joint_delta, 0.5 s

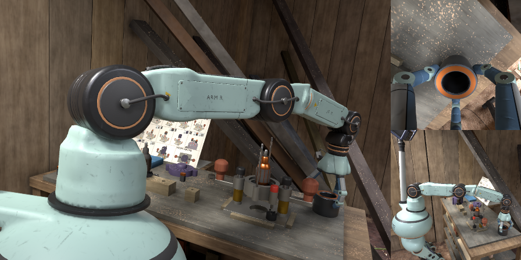R joints 48 77 23 8 74 52, 468 -526 68, 3 2 -100, -20 -98 -3, 71, tips 0 -44 146, 38 22 146, -37 22 146. Torso joints 277. Base. Camera -511 -214 422, 97 13 -18, 15 -98 9

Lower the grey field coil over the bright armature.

R505434533500533495485t500528491i466478485m534481486
